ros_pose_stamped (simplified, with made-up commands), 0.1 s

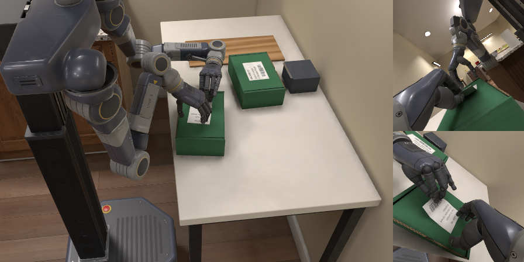R 335 13 112, -4 1 -100, 99 -15 -4, 54, tips 15 13 124, 21 81 126, 4 81 126, -12 82 122, -28 84 109. L 381 97 106, -22 -74 -64, 18 61 -77, 0, tips 16 -41 124, 19 -50 125, 4 -50 125, -12 -46 121, -28 -88 110. Base. Camera 239 -920 973, 8 70 -71, 99 -12 0
right_pose: {position: {x: 0.3352, y: 0.0133, z: 0.1116}, orientation: {x: -0.759, y: -0.650, z: 0.013, w: 0.015}}
right_gripper: {position: 0.0537}
right_thumb: {thumb_x: 0.0151, thumb_y: 0.0126, thumb_z: 0.1242}
right_index: {index_x: 0.0211, index_y: 0.0812, index_z: 0.1255}
right_middle: {middle_x: 0.0039, middle_y: 0.0814, middle_z: 0.1255}
right_ring: {ring_x: -0.0125, ring_y: 0.0820, ring_z: 0.1216}
right_little: {little_x: -0.0279, little_y: 0.0841, little_z: 0.1088}
left_pose: {position: {x: 0.3814, y: 0.0970, z: 0.1063}, orientation: {x: -0.132, y: -0.895, z: 0.421, w: 0.063}}
left_gripper: {position: 0.0000}
left_thumb: {thumb_x: 0.0155, thumb_y: -0.0406, thumb_z: 0.1235}
left_index: {index_x: 0.0190, index_y: -0.0505, index_z: 0.1254}
left_middle: {middle_x: 0.0036, middle_y: -0.0501, middle_z: 0.1249}
left_ring: {ring_x: -0.0121, ring_y: -0.0455, ring_z: 0.1208}
left_little: {little_x: -0.0276, little_y: -0.0880, little_z: 0.1096}
base: {forward: 0.0000, left: 0.0000, turn_left: 0.000}

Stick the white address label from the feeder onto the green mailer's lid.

right_pose: {position: {x: 0.3351, y: 0.0153, z: 0.1009}, orientation: {x: -0.760, y: -0.650, z: 0.017, w: 0.022}}
right_gripper: {position: 0.0533}
right_thumb: {thumb_x: 0.0153, thumb_y: 0.0127, thumb_z: 0.1241}
right_middle: {middle_x: 0.0039, middle_y: 0.0814, middle_z: 0.1260}
right_ring: {ring_x: -0.0125, ring_y: 0.0814, ring_z: 0.1219}
left_pose: {position: {x: 0.3813, y: 0.0964, z: 0.1049}, orientation: {x: -0.133, y: -0.897, z: 0.418, w: 0.064}}
left_thumb: {thumb_x: 0.0175, thumb_y: -0.0627, thumb_z: 0.1135}
left_index: {index_x: 0.0190, index_y: -0.0320, index_z: 0.1169}
left_middle: {middle_x: 0.0046, middle_y: -0.0431, middle_z: 0.1213}
left_ring: {ring_x: -0.0119, ring_y: -0.0437, ring_z: 0.1198}
left_little: {little_x: -0.0272, little_y: -0.0884, little_z: 0.1096}
